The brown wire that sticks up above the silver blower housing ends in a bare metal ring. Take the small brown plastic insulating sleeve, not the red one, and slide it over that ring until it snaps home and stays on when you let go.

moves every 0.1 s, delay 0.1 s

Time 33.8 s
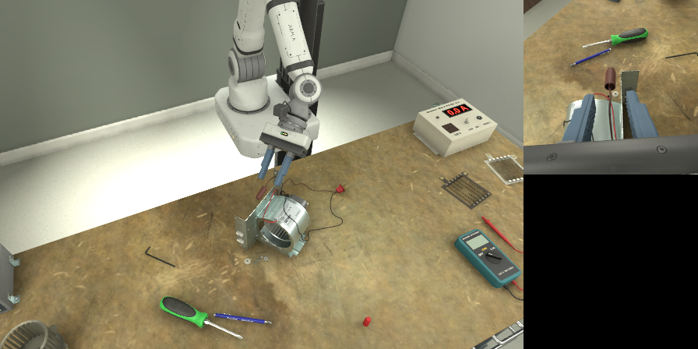C547 R502663393463563432412500548034e495572504

R506462510506500497500
R505467509505500497500
R504473506504499498500
R502484504
R501493501501500499500
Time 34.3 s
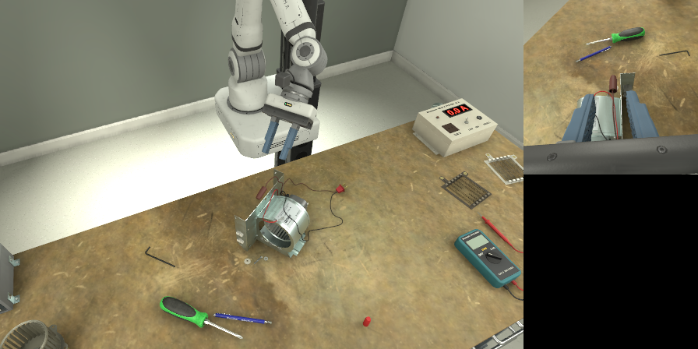C547 R505648396466570437412500547034e492570513

hold
R500500500
hold
hold
hold
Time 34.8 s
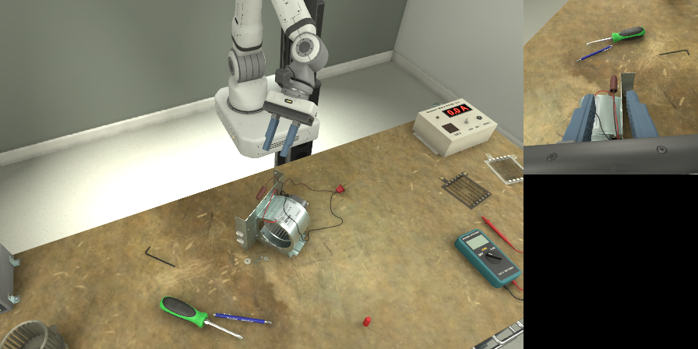C547 R505647396466570437412500548034e492570513

hold
hold
hold
hold
hold
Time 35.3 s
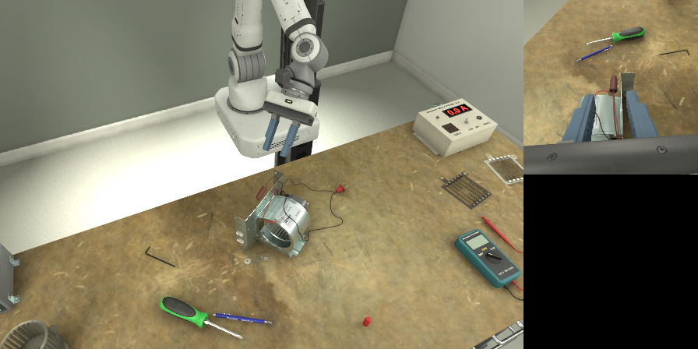C547 R505647396466570437412500548034e492570513

done
